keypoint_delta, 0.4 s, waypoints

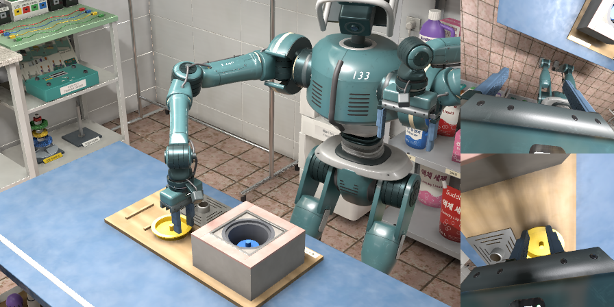R -146 1033 1493, 0 100 1, -70 1 -72, 34. L 389 739 1400, 0 100 0, -80 0 60, 110. Base. Camera 1090, -1 48 88, 100 2 0

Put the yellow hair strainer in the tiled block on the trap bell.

R494526507478500477524499524 L500500500
